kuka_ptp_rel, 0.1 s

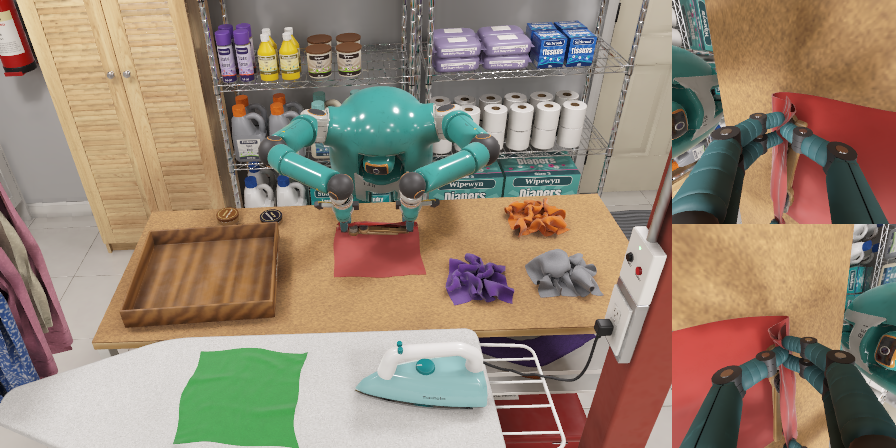R joints 127 51 -85 74 127 -108 -126, 492 -120 52, -51 0 -86, -86 1 51, 0, tips 0 -4 142, 12 6 145, -12 5 145. L joints 127 45 -82 71 -54 108 58, 492 75 48, -50 0 -87, 87 0 -50, 0, tips 0 4 142, 12 -7 145, -12 -7 145. Torso joints 333. Base. Camera 1967 -32 1102, -81 -6 -58, -4 100 -5

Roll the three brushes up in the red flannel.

R: PTP_REL {A1 -0.20, A2 -0.37, A3 -0.11, A4 -0.78, A5 -0.26, A6 -0.06, A7 -0.51}
L: PTP_REL {A1 0.64, A2 -0.34, A3 -1.54, A4 -0.94, A5 0.66, A6 -0.44, A7 -1.07}
